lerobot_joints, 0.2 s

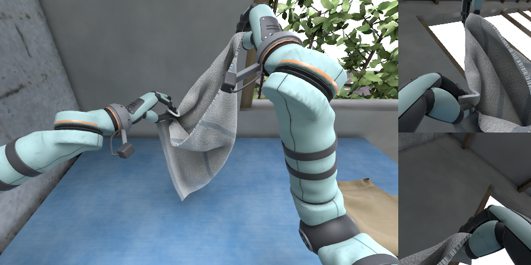R joints 69 13 -7 116 14 -81 53, 578 -82 1343, 93 19 -32, 33 -5 94, 0, tips 14 32 104, 18 44 104, 4 40 106. L joints 66 61 -42 113 47 -31 59, 578 73 1163, 53 -57 -63, -53 37 -77, 0, tips 15 -38 103, 18 -48 105, 6 -48 104. Torso joints 242. Base. Head 0 26. Camera 155 1 1387, 84 0 -55, 0 -100 0
{"right_j1.pos": 69.0, "right_j2.pos": 12.9, "right_j3.pos": -7.3, "right_j4.pos": 115.8, "right_j5.pos": 13.8, "right_j6.pos": -81.2, "right_j7.pos": 52.8, "right_grip.pos": 0, "right_thumb_x.pos": 13.8, "right_thumb_y.pos": 32.2, "right_thumb_z.pos": 103.9, "right_index_x.pos": 17.5, "right_index_y.pos": 43.6, "right_index_z.pos": 103.9, "right_middle_x.pos": 3.5, "right_middle_y.pos": 40.2, "right_middle_z.pos": 105.8, "left_j1.pos": 65.8, "left_j2.pos": 60.9, "left_j3.pos": -41.6, "left_j4.pos": 112.7, "left_j5.pos": 46.9, "left_j6.pos": -31.2, "left_j7.pos": 59.2, "left_grip.pos": 0, "left_thumb_x.pos": 15.1, "left_thumb_y.pos": -37.5, "left_thumb_z.pos": 102.5, "left_index_x.pos": 18.0, "left_index_y.pos": -47.9, "left_index_z.pos": 105.4, "left_middle_x.pos": 5.6, "left_middle_y.pos": -47.9, "left_middle_z.pos": 103.8, "t1.pos": 241.9, "forward.pos": 0.0, "left.pos": 0.0, "turn_left.pos": 0.0, "pan.pos": 0.1, "tilt.pos": 25.7}

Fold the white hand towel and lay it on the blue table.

{"right_j1.pos": 70.3, "right_j2.pos": 13.9, "right_j3.pos": -8.2, "right_j4.pos": 115.6, "right_j5.pos": 14.7, "right_j6.pos": -83.7, "right_j7.pos": 53.4, "right_grip.pos": 0, "right_thumb_x.pos": 18.8, "right_thumb_y.pos": 70.5, "right_thumb_z.pos": 79.0, "right_index_x.pos": 15.6, "right_index_y.pos": 20.3, "right_index_z.pos": 89.2, "right_middle_x.pos": 4.8, "right_middle_y.pos": 24.7, "right_middle_z.pos": 95.8, "left_j1.pos": 66.2, "left_j2.pos": 61.3, "left_j3.pos": -42.4, "left_j4.pos": 112.0, "left_j5.pos": 47.7, "left_j6.pos": -28.8, "left_j7.pos": 57.7, "left_grip.pos": 0, "left_thumb_x.pos": 19.0, "left_thumb_y.pos": -71.1, "left_thumb_z.pos": 79.3, "left_index_x.pos": 15.9, "left_index_y.pos": -20.5, "left_index_z.pos": 89.2, "left_middle_x.pos": 4.5, "left_middle_y.pos": -37.1, "left_middle_z.pos": 98.0, "t1.pos": 241.3, "forward.pos": 0.3, "left.pos": 0.1, "turn_left.pos": 0.0, "pan.pos": 0.1, "tilt.pos": 25.7}
